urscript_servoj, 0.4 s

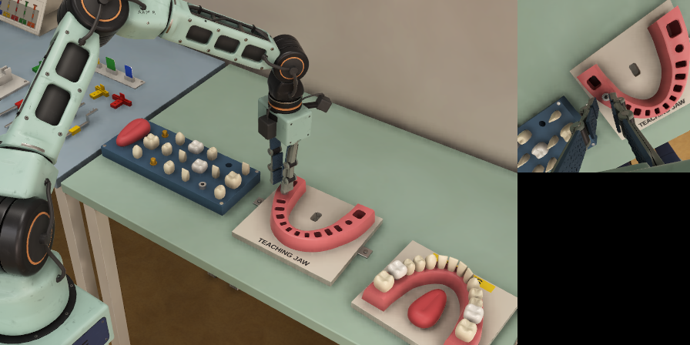R joints -24 59 -54 85 51 63 158, 595 -83 81, 0 0 -100, -32 -95 0, 23. Torso joints 404. Base. Camera -326 -671 1002, 63 44 -64, 58 -81 1
servoj([-0.4220, 1.0222, -0.9435, 1.4790, 0.8910, 1.1028, 2.7598])
rq_move(213)
set_torso([0.404])
set_base([0.000, 0.000, 0.0000])

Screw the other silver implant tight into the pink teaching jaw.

servoj([-0.4672, 0.8996, -0.8377, 1.5707, 0.7499, 1.0231, 2.0758])
set_base([0.000, 0.000, -0.0001])
